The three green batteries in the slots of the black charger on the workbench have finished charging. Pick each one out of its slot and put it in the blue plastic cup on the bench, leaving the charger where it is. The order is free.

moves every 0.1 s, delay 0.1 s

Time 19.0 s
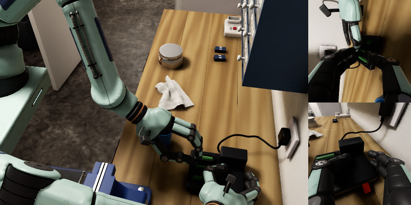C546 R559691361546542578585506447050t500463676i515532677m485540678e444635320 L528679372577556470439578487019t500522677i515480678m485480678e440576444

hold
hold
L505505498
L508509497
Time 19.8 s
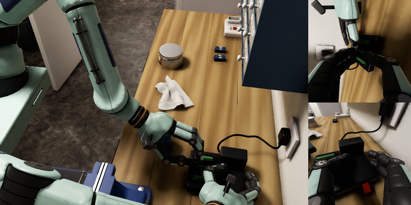C546 R559691361546542578585506447050t500463676i515532677m485540678e444635320 L530683371578556471439578487019t500522677i515480678m485480678e442579442

R499516500 L505506499e502505498
R498518500 L509506499e504506498
R497518500 L510505499t500503501e504505498
R497518500 L510504499t500505502e503504499
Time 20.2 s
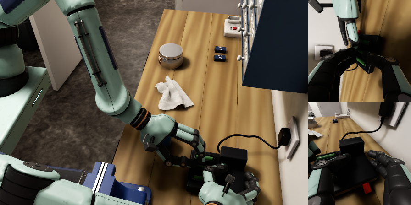C546 R559691361546541578584506447050t500464676i515532677m485541679e444635320 L531684370577556470439578487015t500518675i515480678m485480678e442581441

R497518500 L512504499500500500500t500506502e503505499
R497518500m500491499 L513503498t500506503
Rt500499500 L513503498t500507503
Ri500501500 L512502499
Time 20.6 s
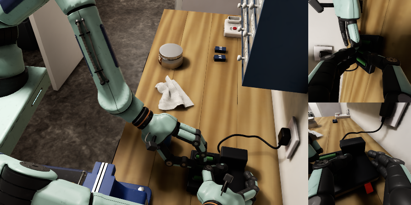C546 R558691362547541578584506446049t500467675i515532677m485545679e443634319 L532683370576557470437577488018t500521675i515480678m485480678e442581441

hold
Rt500499500i500499500 L510504499
Rt500501500m500487498
Rt500502500i500498500 Lt500503503
hold
Rt500501500 L510503499
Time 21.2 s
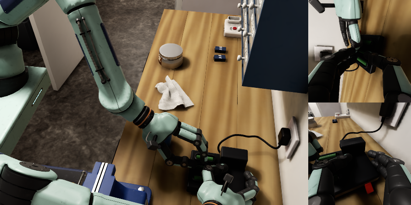C546 R558691362547541578584506446048t500467675i515531677m485545679e443633319 L532683370576557470437577488020t500523676i515480678m485480678e442580441

L510503498
Rt500500501i500501500m500488499 L510503498
Lt500501501
Rt500499501
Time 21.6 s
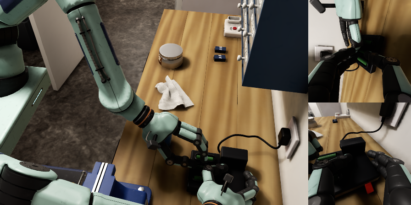C546 R558691362547541578584506446048t500468675i515531677m485545679e443633319 L532682370576558470437577488022t500524678i515480678m485480678e442580441

R498518499i500501500
Rt500497500i500502500m500489498
L509503498t500499500
Rt500497501 L509502498
R497518499t500499501i500499500m500488499
Rt500502500i500497499m500486498 Lt500498500
Rt500503499i500496499 L509502498
Rt500502500i500498500 Lt500497500
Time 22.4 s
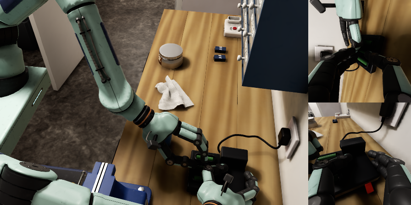C546 R558691362547541578584506446048t500468675i515531677m485545679e443633319 L532682370576558470437577488022t500524677i515480678m485480678e442580441

Rt500501500m500487498
L509501498t500496499
Rt500500501i500501500 L509500498
Rt500499500m500488498 Lt500495499
Ri500502500
Rt500498501m500489499 Lt500494499
Rt500499501m500488499 Lt500493499
Rt500501500i500499500m500487498
L509499498t500492499
Lt500492498
hold
L509499499t500491498
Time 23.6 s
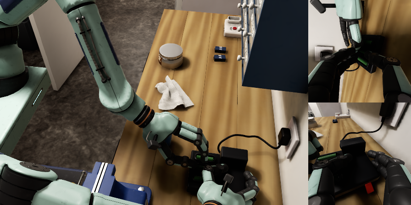C546 R558691362547541578584506447048t500468675i515531677m485545679e443633319 L532682370576558470437577488022t500525678i515480678m485480678e442580441

Lt500490497
Rt500500501
hold
L509498499t500489497
Rt500499500i500501500m500488498 L509497499
Rt500498500
Rm500489499 Lt500488497
Rm500488499 Lt500488496
Rt500500501i500499500m500487498 Lt500487496
Rt500502500i500498500m500486498
L509496499t500487496
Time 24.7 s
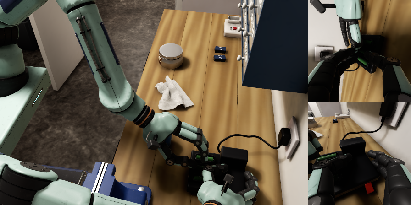C546 R558691362547541578584506447048t500467675i515531677m485545679e443633319 L532682370576558470437577488022t500524677i515480678m485480678e442580441

Rt500501500i500499500 L510496499t500486496
Rt500500501i500501500m500487498 Lt500486495
Rt500499500
Ri500502500m500488498 L510497499t500486495
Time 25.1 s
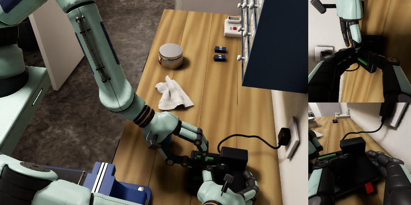C546 R558691362547541578584506447047t500468675i515530677m485545679e443633319 L532682370576558470437577488021t500523677i515480678m485480678e441579441

Rt500498501m500488499
R498518499t500497501m500489499 L510501500
R501516498t500499500m500487498 L507503501t500500502
R503514498i500499500 L502503501t500507505
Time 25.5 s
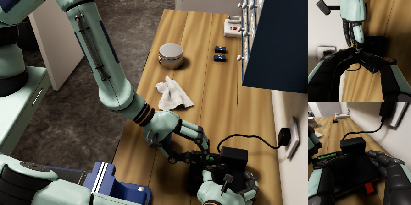C546 R558691362547541578584506446048t500468675i515532677m485546679e443633319 L533680370577557470438577488004t500507670i515480678m485480678e441579441

R503513498t500501500 L502502500t500512507
Rt500504500i500498500m500488499 Lt500514506
Rt500506499i500497499m500488498 Lt500514506
R501513499497500500500 Lt500513505
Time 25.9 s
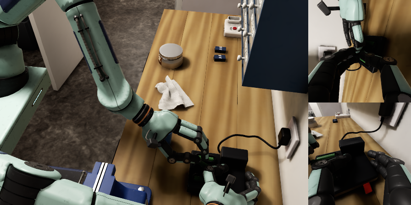C546 R559691361546542578585506447049t500465675i515531677m485542678e444635320 L532679370577556470438578487011t500513674i515480678m485480678e441579441

Rt500505499i500499500m500489498 Lt500509503
Rt500504500i500501501
Rm500490499
R501512499t500503500 L504503500t500501500
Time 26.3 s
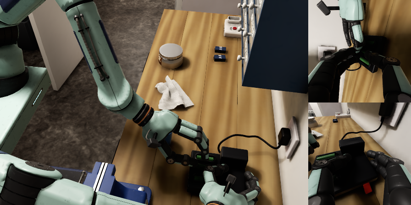C546 R559691361546542578585506447048t500465675i515529677m485542678e444636321 L532680370577557470438577487023t500525678i515480678m485480678e441579442

R502512499i500501500m500491499 L503502500500499499500t500500499
Rt500502500m500492499 L502503500t500499499
Ri500502500 L501503500t500497499
Rt500502500m500494499 L500503501
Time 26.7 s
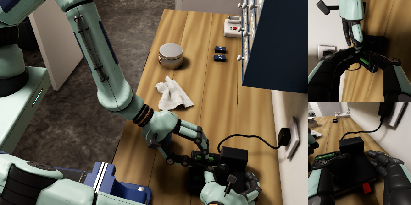C546 R560691361545542579585506447050t500463676i515530677m485540679e445636321 L532680370577556471438578487024t500526677i515480678m485480678e441579441

R501512500 L500503501t500497500
Rt500503500m500493499 L500503501t500497500
Rt500504500 L500503500
Ri500499500m500492499 L500502500t500498499
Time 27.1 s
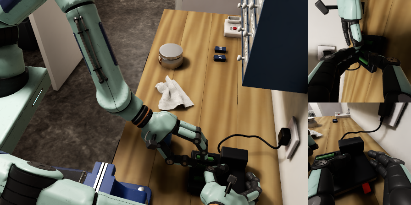C546 R560691361545542578585506447051t500463676i515532677m485540679e445636321 L532681370578556471439578487021t500523677i515480678m485480678e441579441

R501512500 L500502500
L499502500
L499502500
Rm500494499 L499501500t500501500
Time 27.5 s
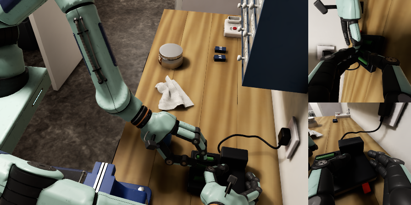C546 R560691361545542579585507447050t500463676i515531677m485540679e445636321 L531681370578556471439578487019t500521676i515480678m485480678e441579441

Rt500503500i500501500 L498500501
L496498501
R501511500 L495496501499499501500t500499500i500502500m500502500
L497496500497497501500
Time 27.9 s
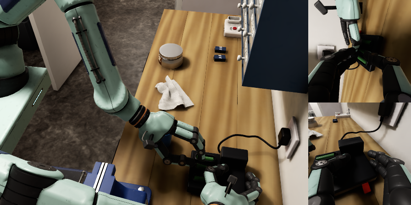C546 R560691361545542579585507447050t500463676i515532677m485540679e445636321 L530681371578556471439578487020t500522676i515480678m485480678e441578442

L499496500494494501500t500493498i500506498m500506498
L501495500491490501500t500498500i500501500m500501500e499500498
L501494499488488501500t500497499i500503499m500503499e499500497
L501496498486487501500t500494498i500506498m500506498e501503497
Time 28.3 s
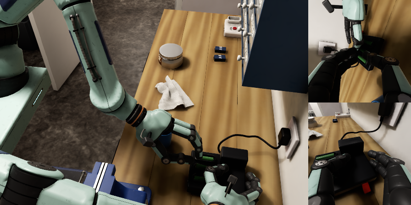C546 R560691361545542579585507447051t500463676i515532677m485540679e445636321 L529679371579555473440576475011t500518675i515484677m485484677e440577442

L503499498486487501500t500501501i500499501m500499501
L504503497486488500500
L503506497486488500500e511513499
L502508496486489500500i500498500m500498500e514517501
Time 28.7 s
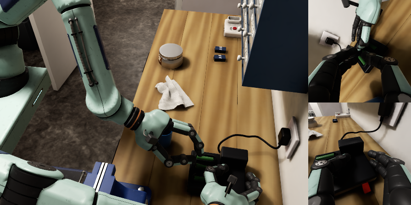C546 R560691361545542578585506447051t500463676i515532677m485540679e445636321 L530677370584550478446567449010t500517676i515484678m485484678e441580441

L503508497485489500500e513517500
L504508497485489499500e513518499
L504507497486489499500e513518499
L503507497489492499500e512517501
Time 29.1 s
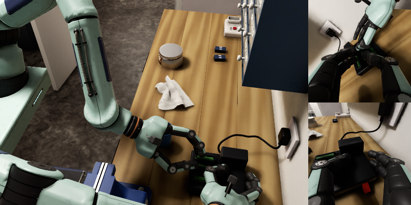C546 R560691361545542578585507447051t500463676i515532677m485540679e445636321 L531680369587545482457554428014t500519677i515482678m485482678e447587441

L502505498492494500500e511514505
L501502499495497500500e507509505
L501501500
hold
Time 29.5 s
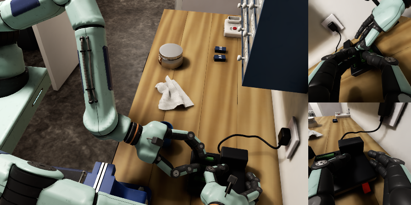C546 R560691361545542579585507447051t500463676i515532677m485540679e445636321 L531682368589543484464544418014t500519677i515482678m485482678e451592442

hold
L502506499
L502511498501499500500
L502512499
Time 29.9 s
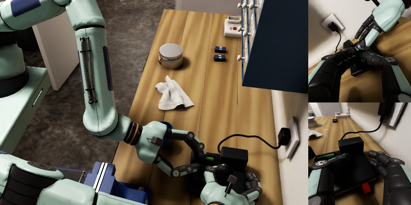C546 R560691361545542578585506447051t500463676i515532677m485540679e445637321 L531682368589543484464544418014t500519677i515482678m485482678e451593442

L501510499500499499500t500498500i500501500m500501500e504509497
L501507499t500495500i500504500m500504500
L501506500
L501505500t500496500i500505500m500505500
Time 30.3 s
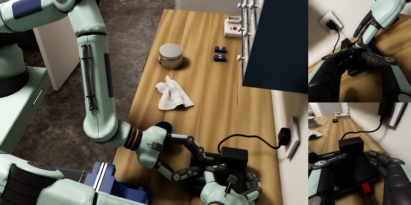C546 R560691361545542578585506447051t500463676i515532677m485540679e445636321 L531686367590541485466545417010t500516676i515483678m485483678e453596440

Lt500497501i500505500m500499500
L501504500t500502501i500505500
L501504499i500505500
Lt500500501i500500499m500502499
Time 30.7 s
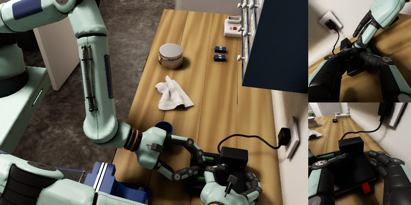C546 R560691361545542578585506447051t500463676i515532677m485540679e445637321 L531686367590541485466545417003t500511676i515489678m485483678e453597440

L502503500t500496499i500502499m500505499
L503503500t500492497i500504497m500509497
Lt500490495i500507497m500511496
L503501500
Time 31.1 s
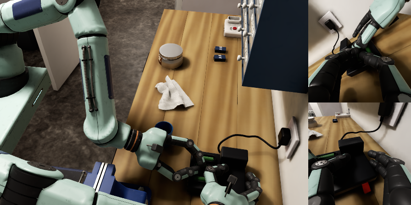C546 R560691361545542578585506447051t500463676i515532677m485540679e445637321 L532686367590542486466545417000t500510676i515492677m485483678e453597440

L504500500m500511496
L504499500
L503498500m500510497
L502497500
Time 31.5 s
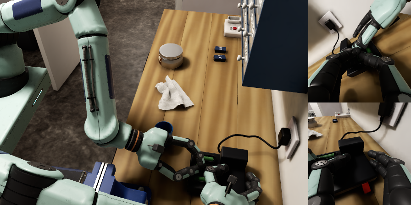C546 R560691361545542578585506447051t500463676i515532677m485540679e445637321 L532686367590542486466545417000t500508675i515495675m485485677e453597440

L502496499
L501496499
L500494499t500495498i500503499m500505498
L500491499t500494498i500504499
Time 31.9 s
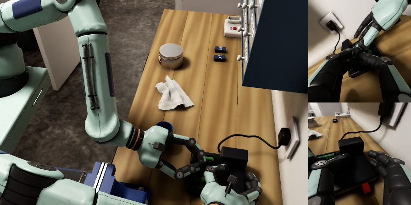C546 R560691361545542579585507448051t500463676i515532677m485540679e445637321 L533684367590542486466545417000t500506674i515494676m485490676e453596440

L501490499
L501494500m500503499
Lt500494497i500505498
Lm500504499
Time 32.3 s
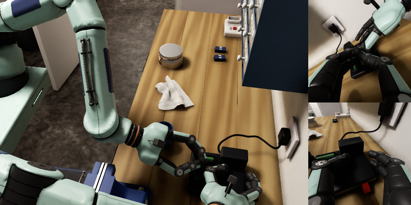C546 R560691361545542579585507447051t500463676i515532677m485540679e445636321 L532681367590542486466545417000t500505674i515494676m485491676e452594441

L501500500
L501501501m500503499
L499503502t500499499i500501500m500499500
L497505504t500509501i500493501m500493501
L497504503t500515502i500487502m500489502
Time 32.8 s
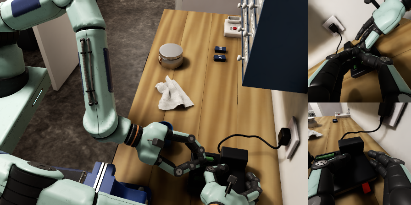C546 R560691361545542579585507447051t500463676i515532677m485540679e445636321 L532681367590542486466545417000t500506674i515493676m485491676e452594442

Lt500514502
hold
hold
hold
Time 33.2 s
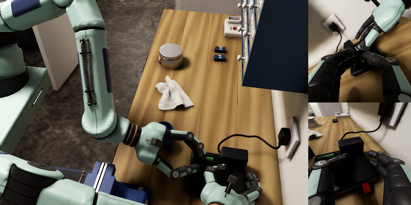C546 R560691361545542579585507447051t500463676i515532677m485540679e445637321 L531682368590542486466545417017t500521676i515481678m485481678e452594442

hold
L502505501497501501500t500499500i500501500m500501500e508506510
L503509502495502502500t500496499i500504499m500503499e514512518
L503510502496502501500t500499500i500501500m500501500e512513514
R501511500 L502508500t500496499i500503499m500503499
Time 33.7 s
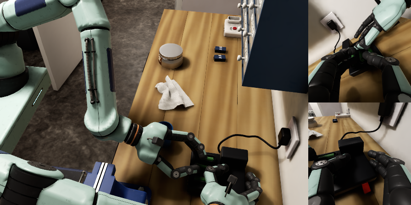C546 R560691361545542578585507447050t500463676i515532677m485540679e445636321 L532684368589542483464541416014t500519676i515483678m485483678e454596445

R501511500t500502500m500495499 L501506499t500501501i500499501m500500501
Ri500501500 L501505500
Rt500502500
hold
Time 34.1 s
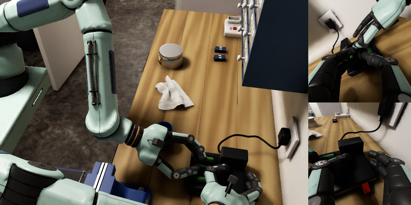C546 R560691361546542578585507447050t500463676i515532677m485539679e445637321 L532686368589542481464540416012t500518676i515482679m485483678e456598447

hold
L501504500t500498501i500505500m500504500
Lt500496501i500506500m500506500
L501504499t500496500i500507499
L501504499t500501500i500507499m500506499
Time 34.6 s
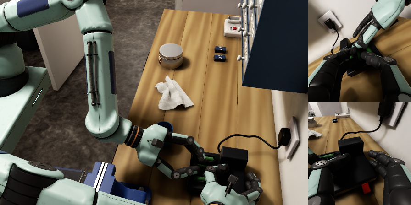C546 R560691361546542578585507447050t500463676i515533677m485539679e445637322 L531686368589542481464540416006t500515677i515486679m485486679e456599447

Ri500499500 Lt500501500i500506500m500501499
Lt500497499i500502499m500505498
Lt500492497i500503498m500507497
Lt500488496i500505497m500511496
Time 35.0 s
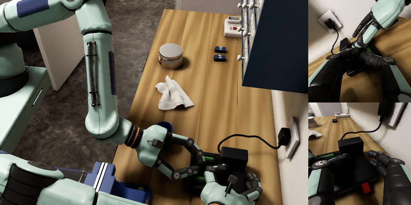C546 R560691361546542578585507447050t500463676i515532677m485539679e445637322 L531686368589542481464540416002t500513676i515492678m485486679e456599446

Li500505497m500512495
Ri500501500
Lm500513495
L501502500m500514495
L501501500
L501500500
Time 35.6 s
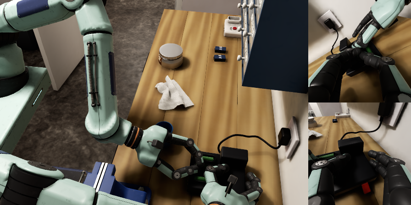C546 R560691361546542578585507447050t500463676i515533677m485539679e445637322 L531686367589542482464540416000t500511676i515496675m485485679e456599446

Lt500493497m500512496
Rt500503500i500499500 Lt500497499i500498502m500509497
L501500499t500498499i500497502m500508497
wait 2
L501499499
Rt500502500i500501500 Lt500495498m500509497
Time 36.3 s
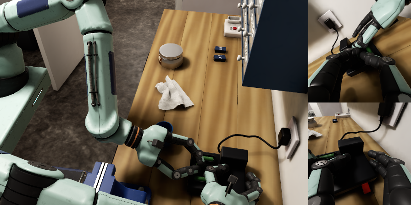C546 R560691361545542578585507447050t500463676i515532677m485539679e445637322 L531686368589542482464540416000t500512676i515494677m485485679e456599446

L501499499t500494497i500501499m500510496
Lt500493497i500502499m500510496
L501499499t500492497i500503499m500511496
Lt500491496i500503499
Rt500503500i500499500m500495499 Li500503499m500511496
L501501500t500496498i500499500m500507497
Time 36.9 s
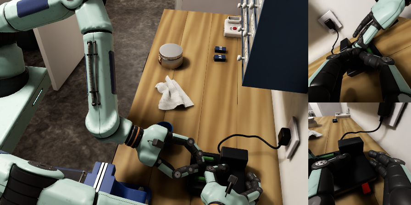C546 R560691361545542578585507447050t500463676i515533677m485539679e445637322 L532685368589542482464540416000t500509675i515495676m485487679e456599446

L501502501t500504500i500492501m500501498
L501503502t500510501i500488502m500496499
L501504502t500510502i500489502m500496500
Rt500502500i500501500 L500506501t500510502m500496500
